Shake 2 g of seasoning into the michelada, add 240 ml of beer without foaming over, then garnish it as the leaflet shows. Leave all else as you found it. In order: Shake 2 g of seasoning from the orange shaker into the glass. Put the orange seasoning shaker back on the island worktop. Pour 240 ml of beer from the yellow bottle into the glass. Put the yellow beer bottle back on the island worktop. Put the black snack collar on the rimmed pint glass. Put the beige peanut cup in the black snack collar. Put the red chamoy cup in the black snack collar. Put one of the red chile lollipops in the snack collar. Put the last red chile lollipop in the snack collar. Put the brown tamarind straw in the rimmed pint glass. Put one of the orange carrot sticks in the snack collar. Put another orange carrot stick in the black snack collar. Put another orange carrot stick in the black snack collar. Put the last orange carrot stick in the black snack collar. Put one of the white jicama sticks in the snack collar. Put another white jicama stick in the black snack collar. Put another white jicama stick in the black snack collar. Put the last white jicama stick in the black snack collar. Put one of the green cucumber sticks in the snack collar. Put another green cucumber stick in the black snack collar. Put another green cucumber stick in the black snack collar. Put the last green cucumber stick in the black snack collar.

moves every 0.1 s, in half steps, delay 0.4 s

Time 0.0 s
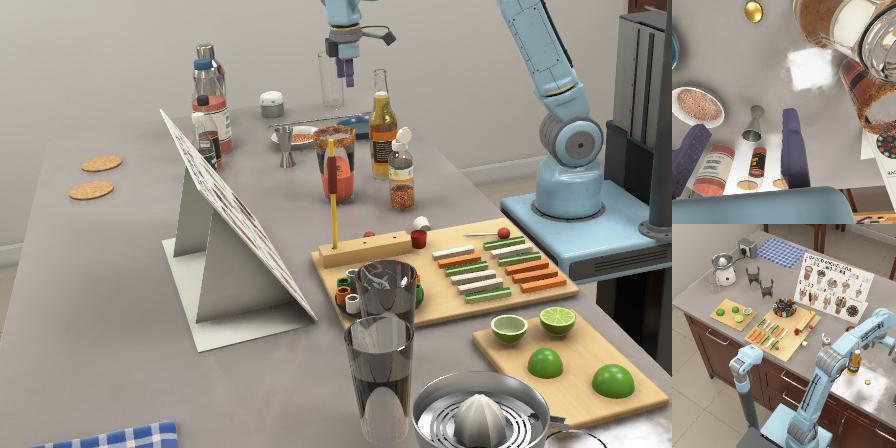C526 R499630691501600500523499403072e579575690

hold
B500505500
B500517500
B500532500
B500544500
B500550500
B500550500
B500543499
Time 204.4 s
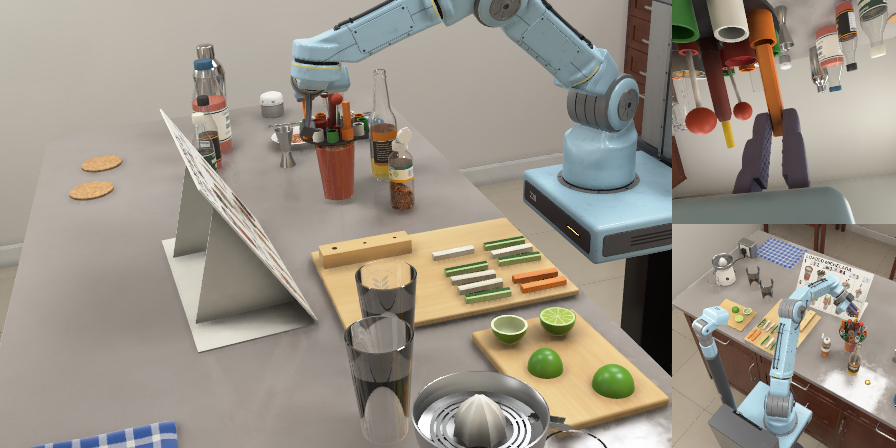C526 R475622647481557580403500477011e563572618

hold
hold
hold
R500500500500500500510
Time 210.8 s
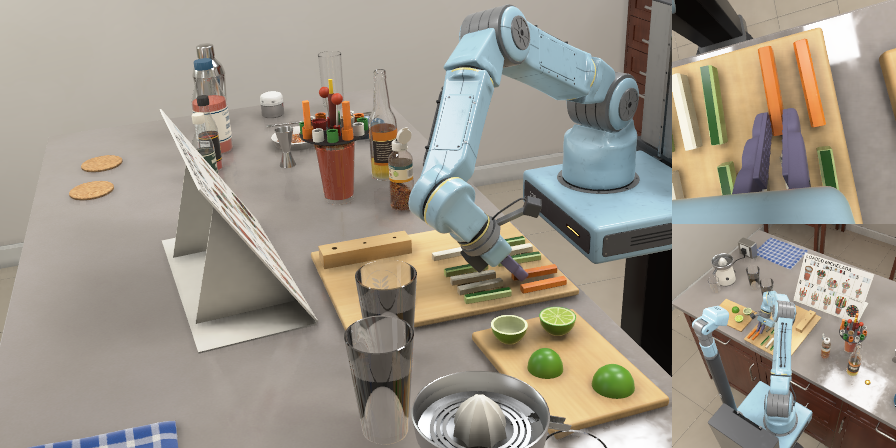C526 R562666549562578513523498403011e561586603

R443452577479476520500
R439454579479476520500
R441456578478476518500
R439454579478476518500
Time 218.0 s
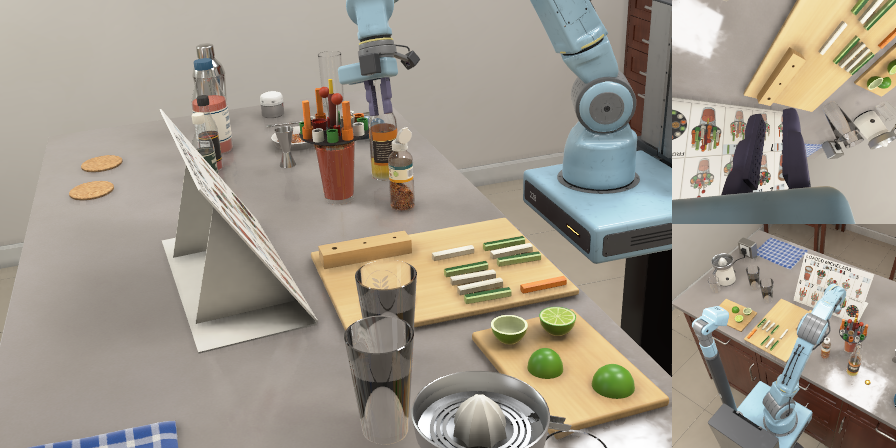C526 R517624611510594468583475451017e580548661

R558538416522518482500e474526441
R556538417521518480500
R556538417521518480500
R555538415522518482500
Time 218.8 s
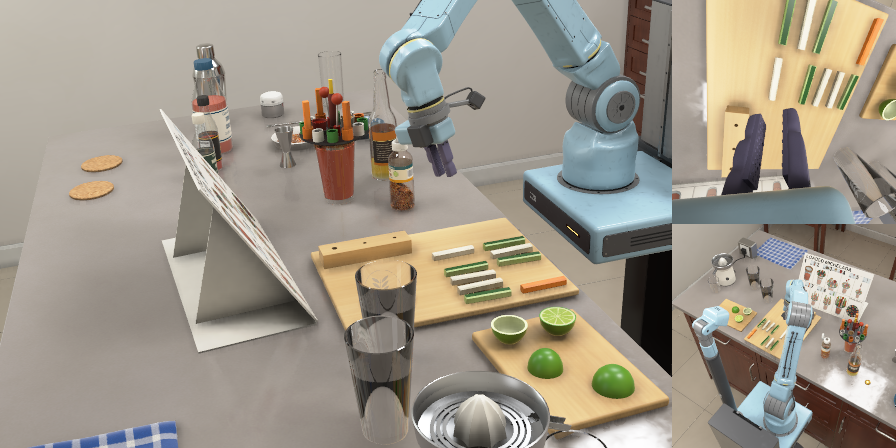C526 R543641572533594496556478420017e571558634

R556540417522518482500
R557544419523520479500
R554552425525522478500
R546558436525520478500
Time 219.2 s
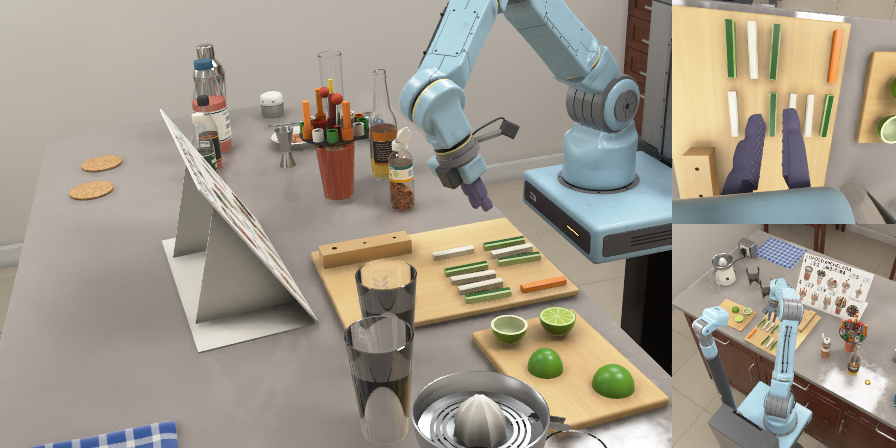C526 R555649554546589506541485410017e568569617

R529554460519516484500
R514546484511510490500
R504526498504506495500
R500508500501502497500
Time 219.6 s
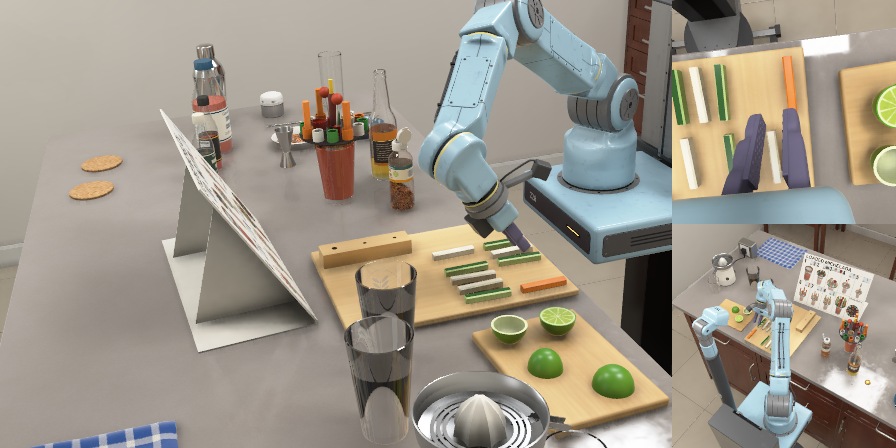C526 R565660539561578514526497403017e566585600

hold
hold
R498514505500496500500
R495530512500494500500
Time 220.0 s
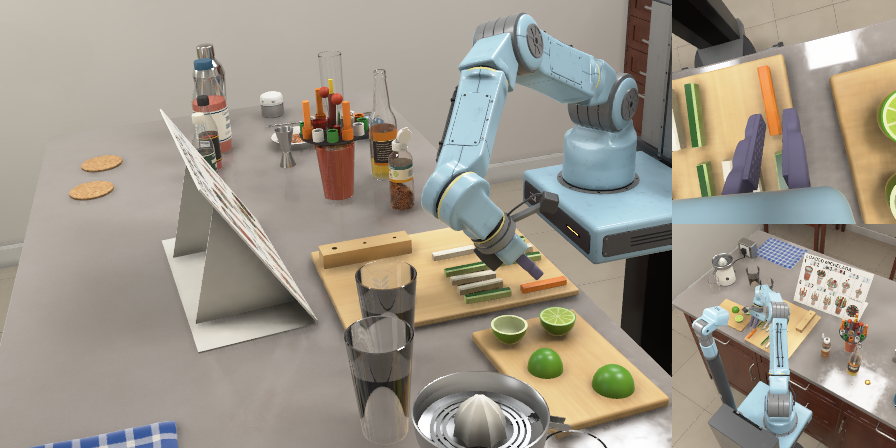C526 R566665538564576514522500402017e565591596

R494538510
R496532505500500500492
R497520504
R498508505
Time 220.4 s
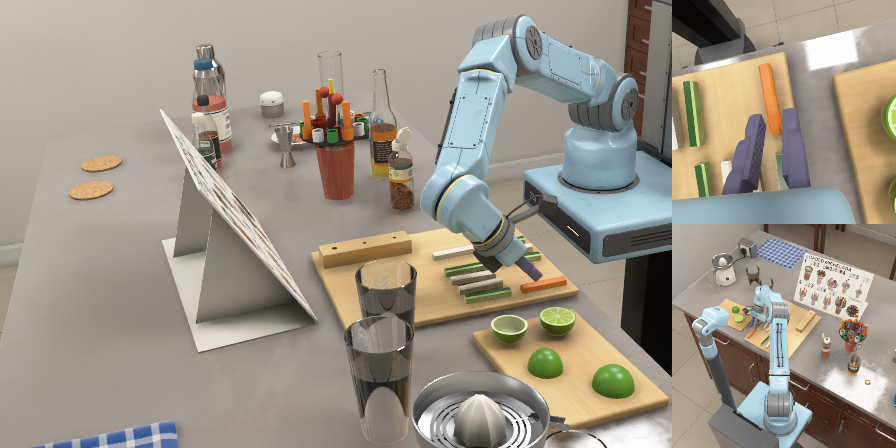C526 R565669539564576516525500403017e564593596

R498504505499500503495
hold
hold
R498504501500498500504
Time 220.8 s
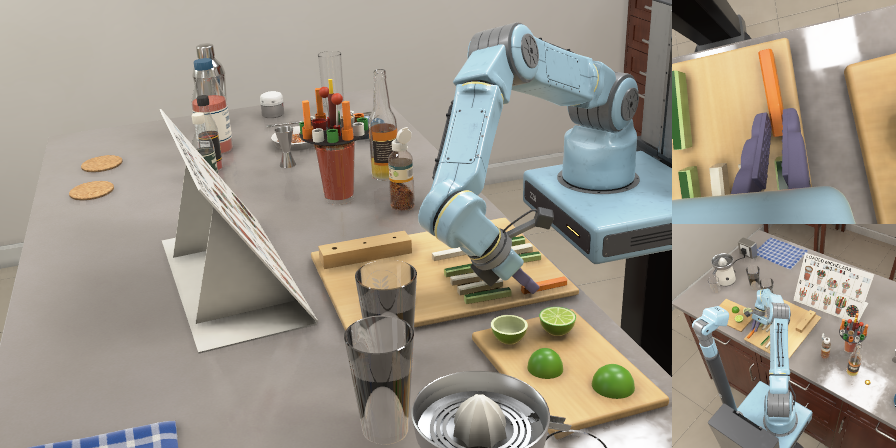C526 R565672540564575516524500403012e563595596

hold
hold
hold
hold
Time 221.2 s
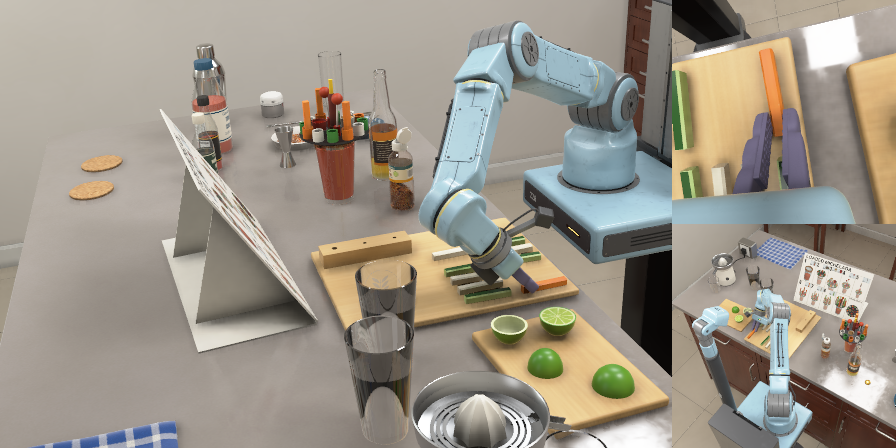C526 R565672540563576516525499403011e563594596

R497480504499500503500
R492456511498500505500
R478434532490496516500
R462432553485492528500
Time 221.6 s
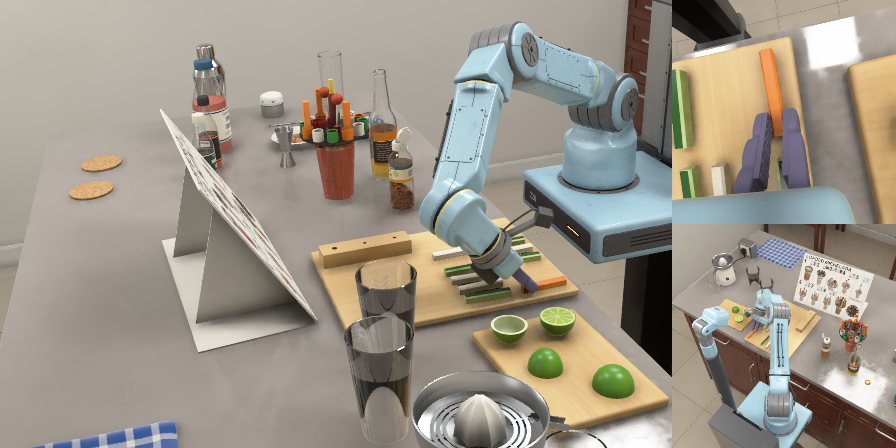C526 R565672540563576516525499403011e563594596

R451438570482490532500
R446448579482490532500
R442456584482492532500
R441458587482492532500
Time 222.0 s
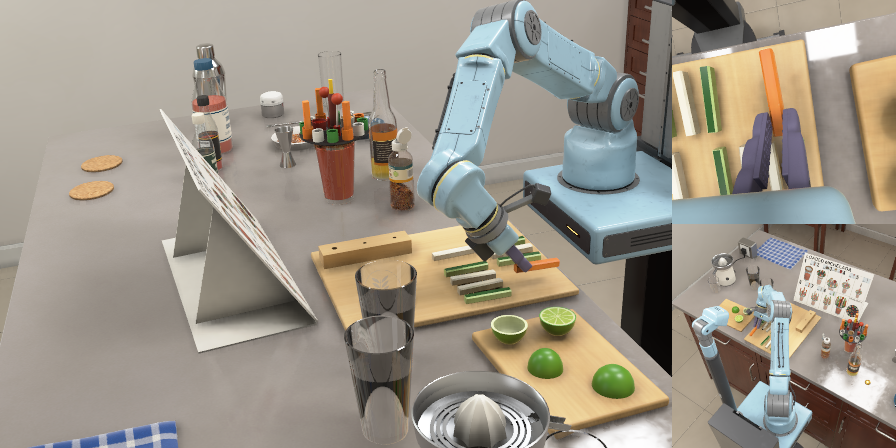C526 R560661547553584512528496404011e566580604

R440460585484492531500
R440462585484492531500
R441460587483492529500
R441460587483492529500
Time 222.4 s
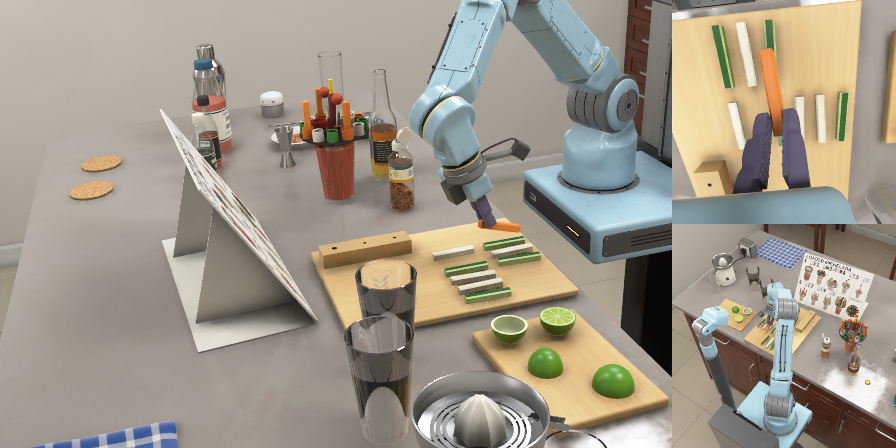C526 R547650567529596502537490407011e572563621

R442460584484492531500
R442458584484492531500
R440458585483492529500
R438458586483492529500
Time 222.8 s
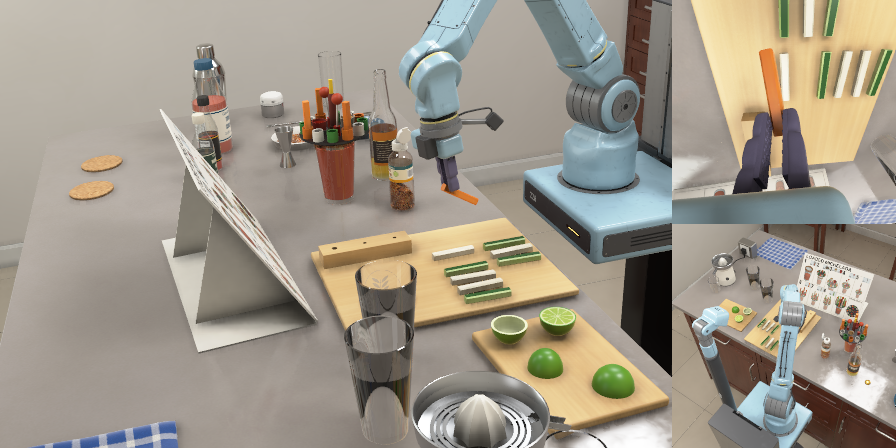C526 R536643583510599492544488411011e580552637

R443458586484494531500
R446456587484494531500
R449456589484492531500
R453458592483492529500
